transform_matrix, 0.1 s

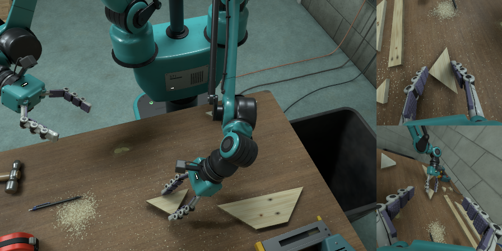R 448 -372 240, 63 71 -31, 77 -54 34, 116. L 621 -196 33, 1 -64 -77, -100 -1 0, 60. Camera 907 -233 803, -55 16 -82, 28 96 0
right matrix: -0.080 0.772 0.630 0.448 0.451 -0.536 0.714 -0.372 0.889 0.341 -0.306 0.240; gripper: 0.116
left matrix: 0.008 -1.000 0.011 0.621 -0.766 -0.013 -0.642 -0.196 0.642 -0.004 -0.766 0.033; gripper: 0.060

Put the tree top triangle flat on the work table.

right matrix: -0.082 0.772 0.630 0.448 0.451 -0.535 0.714 -0.373 0.889 0.343 -0.305 0.240
left matrix: 0.008 -1.000 0.012 0.621 -0.768 -0.014 -0.641 -0.196 0.641 -0.004 -0.768 0.024; gripper: 0.050
